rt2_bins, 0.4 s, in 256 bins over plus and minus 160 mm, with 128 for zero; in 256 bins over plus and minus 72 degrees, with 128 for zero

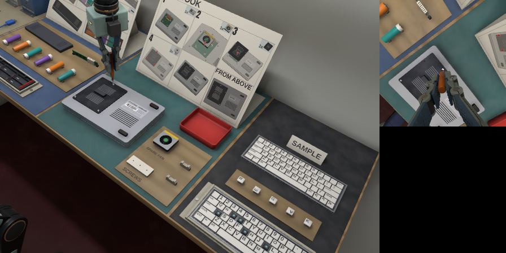R 575 39 110, 0 1 -100, 94 -34 0, 11. Base. Camera 21 -596 739, 59 35 -73, 59 -80 9

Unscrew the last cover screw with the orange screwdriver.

0 130 128 128 129 128 219 244 128 128 128
